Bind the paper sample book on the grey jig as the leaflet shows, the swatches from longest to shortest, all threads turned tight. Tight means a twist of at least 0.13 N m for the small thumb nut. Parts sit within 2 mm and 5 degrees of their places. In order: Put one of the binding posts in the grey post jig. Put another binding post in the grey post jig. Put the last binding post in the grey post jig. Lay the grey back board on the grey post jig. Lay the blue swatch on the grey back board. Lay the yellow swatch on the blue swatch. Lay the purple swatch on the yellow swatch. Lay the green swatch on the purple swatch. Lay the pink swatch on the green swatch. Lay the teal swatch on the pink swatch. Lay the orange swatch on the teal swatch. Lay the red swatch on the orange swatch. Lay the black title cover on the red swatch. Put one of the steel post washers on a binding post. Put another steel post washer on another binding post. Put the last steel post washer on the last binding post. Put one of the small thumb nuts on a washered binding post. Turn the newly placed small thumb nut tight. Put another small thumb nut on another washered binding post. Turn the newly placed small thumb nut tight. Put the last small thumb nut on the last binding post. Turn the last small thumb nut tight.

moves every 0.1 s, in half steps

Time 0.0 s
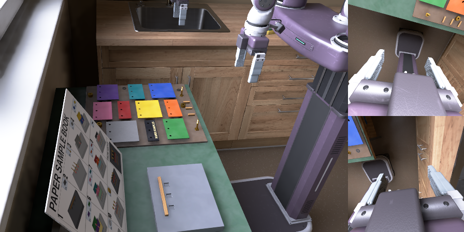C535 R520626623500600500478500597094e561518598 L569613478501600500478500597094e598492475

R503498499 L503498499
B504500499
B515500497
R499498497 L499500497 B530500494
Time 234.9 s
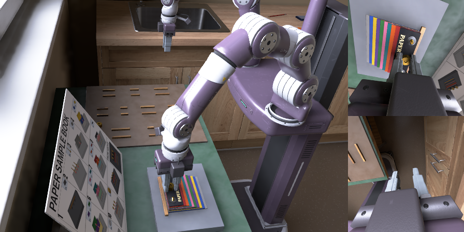C535 R508653602500600500483500598031e552548577 L514672409500600500401500484018e556565434

L500498500498618499500
L501498498501620498500
L501498498501620498500
L503498499498620499500
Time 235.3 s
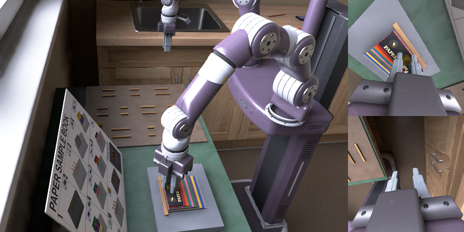C535 R508653602500600500483500598031e552548577 L514672409500600501426500567018e556565434

L502498501497620501500
L500498500498620499500
L500498500498620499500
L500498500498622499500
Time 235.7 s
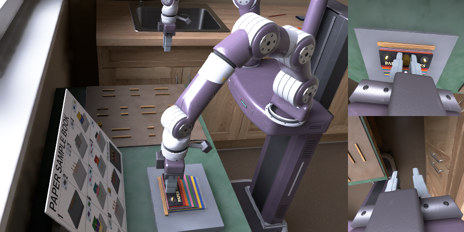C535 R508653601500600500483500598031e552548577 L514672409500600500505500600018e556565434

L500498500498622499500
L500498500500622500500
L503498499500622500500
L503498499499622502500
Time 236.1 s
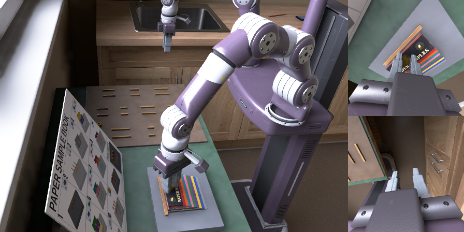C535 R508653602500600500483500598031e552548577 L514672409501600500581499558018e556565434

L503498499499620502500
L501498498498622499500
L501498498498622499500
L502498501500622500500
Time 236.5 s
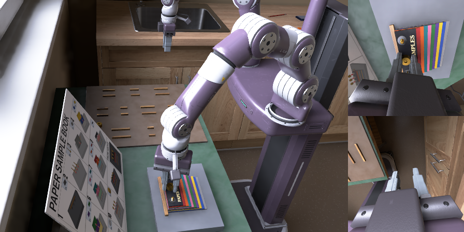C535 R508653602500600500483500598031e552548577 L514672409501600500596499473019e556565434

L502498501500614500500
L502498501500572500500
hold
hold
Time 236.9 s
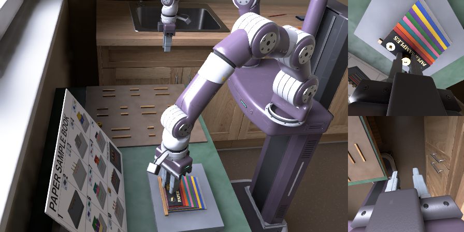C535 R508653602500600500483500598031e552548577 L514672409501600500569500427019e556565434

L500498500499502502500
hold
hold
L500498500500500500510
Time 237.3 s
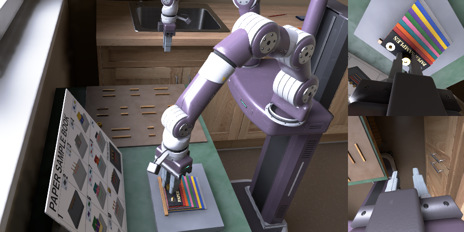C535 R508653602500600500483500598031e552548577 L514672409500600500568500427019e556565434

L500498500500500500509
hold
hold
L504498500
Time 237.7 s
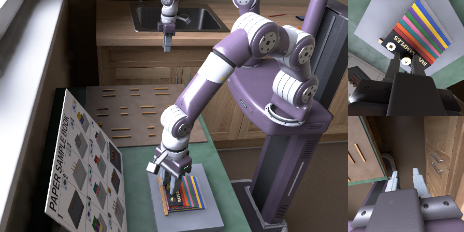C535 R508653602500600500483500598031e552548577 L514672409500600499568499427028e556565435

L504488500
L500476504500496500500
L489466517501476503500
L480466535502454505500
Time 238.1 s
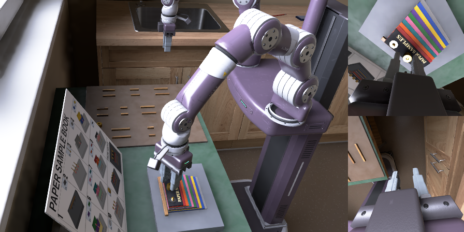C535 R508653602500600500483500598031e552548577 L513668411499600500574500432028e557563436

L463478559501442507500
L451492578502442510500
L443500588503444511500
L440502590505444512500
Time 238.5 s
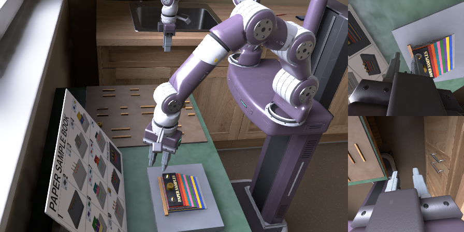C535 R508653602500600500483500598031e552548577 L503665426493600499595506469028e555561445

L442502591507444513500
L443502588509444514500
L442502590509444514500
L441502593511444513500
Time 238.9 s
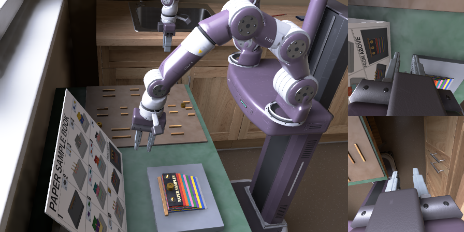C535 R508653602500600500483500598031e552548577 L490666445486599499598515511028e550563455

L439502592511444513500
L442504591513444514500
L442502591513446514500
L440500590516446513500
